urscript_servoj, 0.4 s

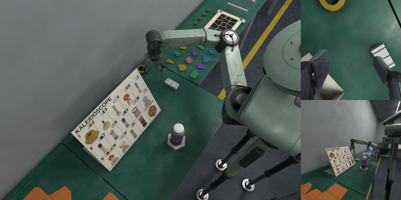R joints 58 101 -79 105 -78 98 -97, 708 -41 118, 2 -1 -100, -57 -82 0, 80. Torso joints 617. Base. Camera 232 575 1088, 34 -40 -85, -80 -60 -3
servoj([1.0134, 1.7549, -1.3802, 1.8281, -1.3654, 1.7035, -1.6936])
rq_move(85)
set_torso([0.617])
set_base([0.000, 0.000, 0.0000])

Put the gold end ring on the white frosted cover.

servoj([0.8728, 1.6973, -1.4649, 1.5027, -1.4978, 1.6490, -2.1845])
